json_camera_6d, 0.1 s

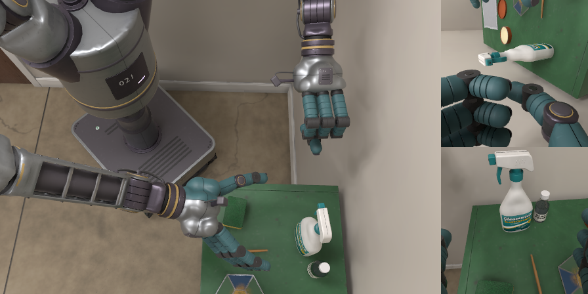R 96 197 1017, 85 27 45, -11 93 -36, 202, tips 0 -120 232, 37 117 235, 0 117 235, -37 116 235. L 260 -7 1023, 4 98 19, -3 -19 98, 0, tips 0 0 232, 37 -18 173, 0 -17 173, -37 -18 173. Camera 1232, 0 -36 -93
{"right": {"position": [0.096, 0.197, 1.017], "rotation": [0.511, -0.256, -0.821, -0.105, 0.929, -0.356], "gripper": 0.202, "thumb": [0.000, -0.120, 0.232], "index": [0.037, 0.117, 0.235], "middle": [0.000, 0.117, 0.235], "ring": [-0.037, 0.116, 0.235]}, "left": {"position": [0.260, -0.007, 1.023], "rotation": [-0.999, 0.040, -0.022, -0.029, -0.187, 0.982], "gripper": 0.000, "thumb": [0.000, 0.000, 0.232], "index": [0.037, -0.018, 0.173], "middle": [0.000, -0.017, 0.173], "ring": [-0.037, -0.018, 0.173]}}

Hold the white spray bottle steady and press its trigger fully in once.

{"done": true}
